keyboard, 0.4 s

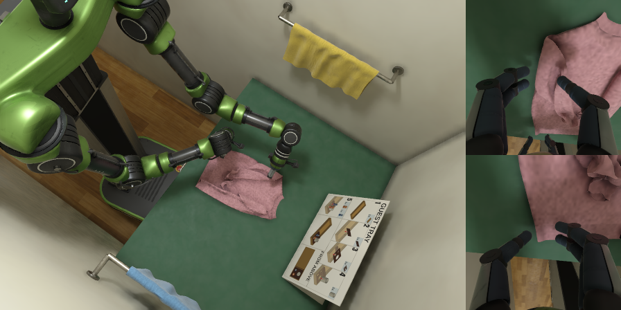R 74 1321 498, 0 100 -1, -35 -1 -94, 37, tips 0 -27 146, 12 27 147, -12 27 147. L 289 1308 410, 0 100 0, -41 0 -91, 44, tips 0 31 146, 12 -30 147, -12 -30 147. Base. Camera 2170, 8 94 33, 100 -9 0

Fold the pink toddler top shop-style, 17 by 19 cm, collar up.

R> d1 f1 w2
